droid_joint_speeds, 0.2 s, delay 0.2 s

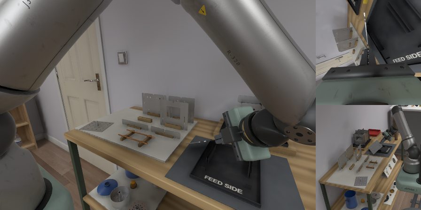R joints 44 39 -20 104 65 78 -54, 433 -315 92, 57 56 -60, -43 -42 -80, 2. Torso joints 507. Base. Camera 36 -361 304, 81 52 -29, 54 -84 -2

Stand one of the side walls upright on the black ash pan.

[-0.52, -0.32, -0.20, -0.01, -0.52, -0.40, 0.66, 1.00, 0.000, 0.000, 0.000, 0.00]
